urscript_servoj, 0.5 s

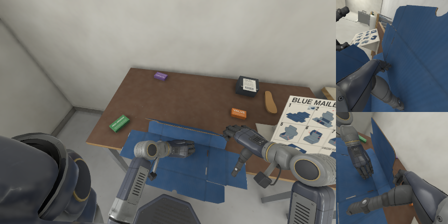R joints 86 19 -79 128 49 -87 -28, 386 -152 941, 17 11 -98, 69 69 19, 92, tips 86 -23 93, 23 80 105, 4 86 111, -13 78 106, -32 69 91. L joints 37 -22 -38 111 27 -62 -105, 385 48 794, 56 4 -82, -12 99 -3, 96, tips 14 14 122, 21 -108 123, 4 -106 125, -13 -107 122, -28 -105 102. Torso joints 583. Base. Camera 102 21 1437, 59 18 -78, 30 -96 0
servoj([1.4940, 0.3357, -1.3832, 2.2418, 0.8529, -1.5119, -0.4898]) # right
rq_move(11) # right
set_thumb([0.086, -0.023, 0.093]) # right
set_index([0.023, 0.080, 0.105]) # right
set_middle([0.004, 0.086, 0.111]) # right
set_ring([-0.013, 0.078, 0.106]) # right
set_little([-0.032, 0.069, 0.091]) # right
servoj([0.6421, -0.3918, -0.6703, 1.9459, 0.4752, -1.0834, -1.8379]) # left
rq_move(0) # left
set_thumb([0.014, 0.014, 0.122]) # left
set_index([0.021, -0.108, 0.123]) # left
set_middle([0.004, -0.106, 0.125]) # left
set_ring([-0.013, -0.107, 0.122]) # left
set_little([-0.028, -0.105, 0.102]) # left
set_torso([0.583])
set_base([0.000, 0.000, 0.0000])

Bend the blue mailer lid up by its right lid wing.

servoj([1.1844, 0.4498, -1.2340, 2.1864, 0.6957, -1.4281, -0.1813]) # right
rq_move(14) # right
set_thumb([0.086, -0.024, 0.092]) # right
set_middle([0.005, 0.084, 0.111]) # right
set_ring([-0.014, 0.079, 0.106]) # right
servoj([0.6448, -0.3871, -0.6664, 1.9287, 0.4865, -1.0808, -1.8432]) # left
rq_move(14) # left
set_thumb([0.023, 0.006, 0.125]) # left
set_index([0.022, -0.101, 0.125]) # left
set_ring([-0.012, -0.107, 0.122]) # left
set_base([0.000, 0.000, 0.0001])
